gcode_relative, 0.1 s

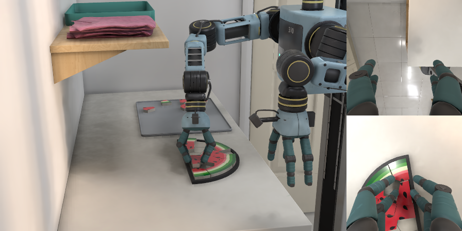R 429 138 46, 5 33 -94, 99 -16 -1, 35, tips 19 -26 131, 19 26 131, -19 20 135, -19 -20 135. L 282 480 162, 0 0 -100, 0 -100 0, 112, tips 19 66 131, 19 -66 131, -19 -66 131, -19 66 131. Base. Camera 637 1389 602, -11 -94 -32, -99 12 -2

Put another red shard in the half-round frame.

T1 G91 G1 X0.2 Y-0.9 Z0.1 A0.0 B0.0 C0.0 S35.8
